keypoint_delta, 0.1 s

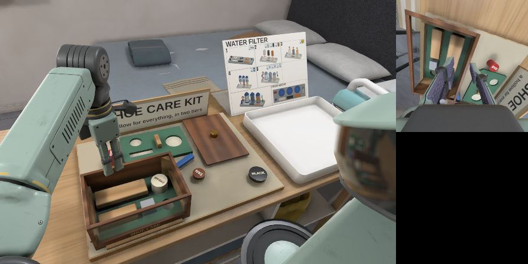R -186 457 409, 1 100 -1, -64 2 77, 34. Base. Camera 1458, 4 65 76, 100 -6 0

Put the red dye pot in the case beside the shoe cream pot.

R483505551505500508492498495 B500500500
